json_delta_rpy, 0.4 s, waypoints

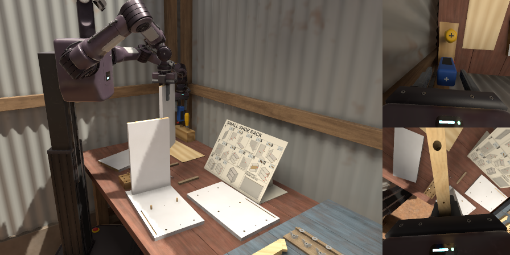R 397 1 421, 0 0 -100, 96 -28 0, 16. L 468 621 207, 0 0 -100, -84 -54 0, 70. Base. Camera 483 -1351 711, 3 95 -31, 100 -3 1

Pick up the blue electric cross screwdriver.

{"right": {"position": {"x": -0.2, "y": 0.1, "z": 2.1}, "rotation": {"roll": 0.4, "pitch": -0.1, "yaw": 0.0}, "grip": 0.00}, "left": {"position": {"x": -0.1, "y": 0.5, "z": -48.6}, "rotation": {"roll": 0.1, "pitch": -0.2, "yaw": 0.0}}, "base": {"forward": 0.1, "left": 0.1, "turn_left": 0.0}}
